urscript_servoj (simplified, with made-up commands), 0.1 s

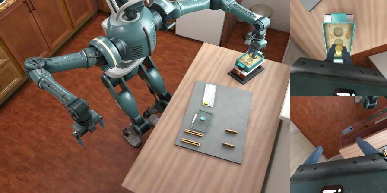R joints 44 115 -45 113 107 -85 5, 278 -509 229, 0 0 -100, 0 100 0, 110. L joints 92 62 -93 70 92 -88 77, 514 472 149, 1 -1 -100, -93 36 -1, 22. Torso joints 337. Base. Camera 894 -685 1221, -47 39 -79, 71 70 -8
right: servoj([0.7727, 2.0082, -0.7774, 1.9793, 1.8712, -1.4889, 0.0873])
right: rq_move(0)
left: servoj([1.6010, 1.0881, -1.6290, 1.2259, 1.5994, -1.5324, 1.3397])
left: rq_move(204)
set_torso([0.337])
set_base([0.000, 0.000, 0.0000])

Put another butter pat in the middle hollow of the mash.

right: servoj([0.7723, 2.0075, -0.7764, 1.9792, 1.8708, -1.4896, 0.0881])
left: servoj([1.5730, 1.0831, -1.6302, 1.2163, 1.5969, -1.5042, 1.3349])
left: rq_move(205)
set_base([0.000, 0.000, -0.0003])
